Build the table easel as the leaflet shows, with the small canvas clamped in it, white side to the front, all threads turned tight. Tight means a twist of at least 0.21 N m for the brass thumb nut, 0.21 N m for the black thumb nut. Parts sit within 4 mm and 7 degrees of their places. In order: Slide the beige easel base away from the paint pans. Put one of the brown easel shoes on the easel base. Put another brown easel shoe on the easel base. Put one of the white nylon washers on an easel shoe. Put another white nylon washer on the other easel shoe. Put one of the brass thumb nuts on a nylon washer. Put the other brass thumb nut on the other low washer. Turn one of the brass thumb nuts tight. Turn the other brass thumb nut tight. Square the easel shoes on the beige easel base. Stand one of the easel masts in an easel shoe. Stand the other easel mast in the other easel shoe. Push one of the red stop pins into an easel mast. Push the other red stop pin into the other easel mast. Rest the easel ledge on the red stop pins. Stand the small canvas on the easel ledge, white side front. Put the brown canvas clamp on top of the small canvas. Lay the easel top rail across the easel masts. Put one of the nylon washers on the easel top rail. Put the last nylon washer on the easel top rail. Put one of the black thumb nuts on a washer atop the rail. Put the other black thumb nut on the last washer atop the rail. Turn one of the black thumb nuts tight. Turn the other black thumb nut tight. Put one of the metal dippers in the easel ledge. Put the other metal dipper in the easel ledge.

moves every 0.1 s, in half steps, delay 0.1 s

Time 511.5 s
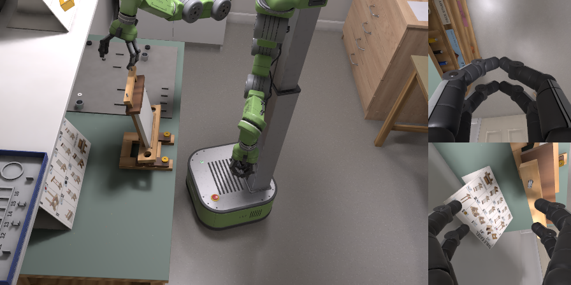C549 R435782585475594477590514460090t519445647i518551647m482552647r482449647e498763644 L557845511500600500598500482000t519506646i518493646m482493646r482506646e570806583

R447518601483542519500t500507500i500488491m500489494r500512490
R459550598491536509500t500508500i500487486m500488489r500513485
R467578586500528498500t500508497i500489487m500487485r500511488
R472592579507522491500t500509494i500490492m500489489r500511493
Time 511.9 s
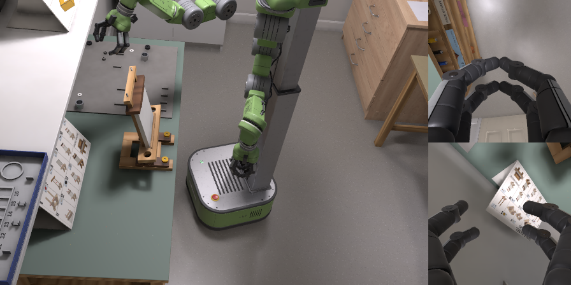C549 R424788606457587476573518434065t519453646i518535636m482537640r482466635e499779656 L557845511500600500598500482000t519506646i518493646m482493646r482506646e570806583

R476596579508520487500t500509490i500490496m500490493r500509497e505532534
R481594582508522487500t500512487m500492498r500503499
R481588586506522487500t500511489m500496499r500504499
R480582590506522489500t500509494i500498500m500496500r500502500
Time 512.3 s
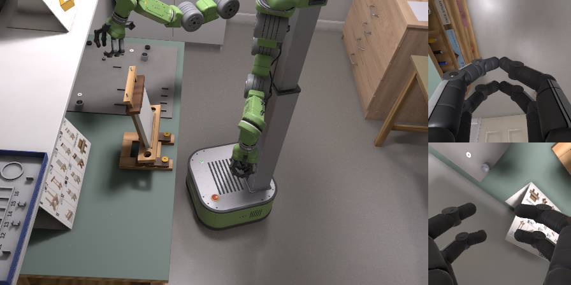C549 R418808622463592487564515424041t519467635i518524630m482526631r482475631e500787664 L557845511500600500598500482000t519506646i518493646m482493646r482506646e570806583

R479578596504524489500t500506498m500498500
R479574600502524490500t500505500
R480570604502526490500t500495502i500496499m500497499r500504499 Lr500496499
R482566606501528492500t500503500i500499500m500499500r500501500
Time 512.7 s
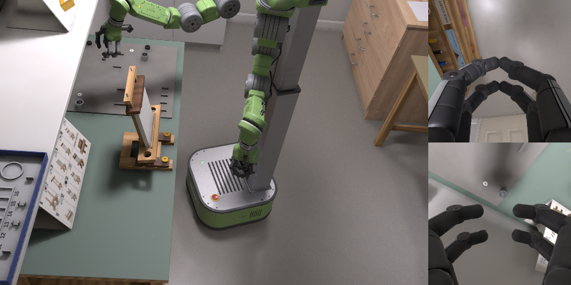C549 R414825643469595495551512415032t519475631i518523631m482523630r482477631e500794672 L557845511500600500598500482000t519506646i518493646m482493646r482506646e570806583

R486566605501528492500i500501500m500500501 Li500503499
R490564607501528494500i500502501m500501501
R495562608499528494500m500501500
R499562609499530496500r500499500
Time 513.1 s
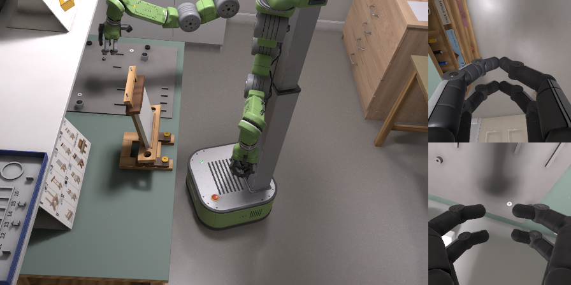C549 R411839665474597501533510406030t519477631i518523631m482523631r482478630e500799679 L557845511500600500598500482000t519505646i518492646m482493646r482506646e570806583

R505564609497530496500
R509566608497532496500
R513564607497532496500
R519562606498532498500
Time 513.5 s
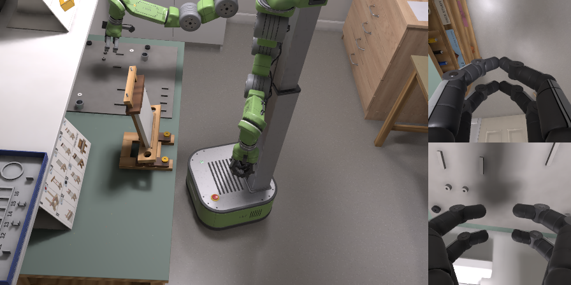C549 R412853688478597504511506401030t519477631i518523631m482523631r482477630e501804687 L557845511500600500598500482000t519505646i518492646m482493646r482506646e570806583

R525564605498534498500
R530566603498536498500
R532564602496536501500
R532564602496538503500
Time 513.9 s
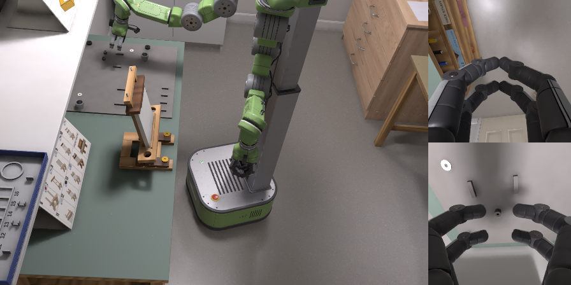C549 R417867710481598506486504401030t519477631i518523631m482523631r482477630e504808694 L557845511500600500598500482000t519505646i518492646m482493646r482506646e570806583

R532564602498540502500
R532560598498542502500
R529550582498536502500
R526538561498526502500
